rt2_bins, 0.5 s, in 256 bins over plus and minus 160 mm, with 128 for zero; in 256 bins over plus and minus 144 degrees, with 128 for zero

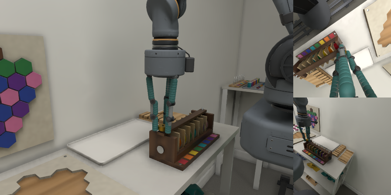R 345 175 107, 0 0 -100, -21 98 0, 26. Base. Camera 53 609 308, 61 -76 -23, -78 -63 0

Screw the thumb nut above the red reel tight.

0 128 128 129 128 128 126 183 128 128 128
